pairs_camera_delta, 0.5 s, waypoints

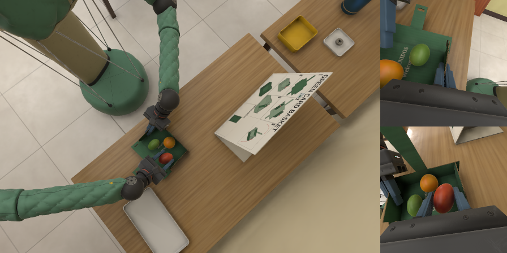R -103 135 920, 53 -44 72, 72 69 -11, 46. L -192 25 963, -51 64 57, -73 -68 11, 1. Camera 1759, 0 -16 -99

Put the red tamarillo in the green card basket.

R: position x=+5 y=-3 z=+27 rotation rx=-0.1 ry=+0.0 rz=-0.3 grip=-9 | L: position x=+0 y=+1 z=+1 rotation rx=+0.2 ry=-0.3 rz=-0.5 grip=-1
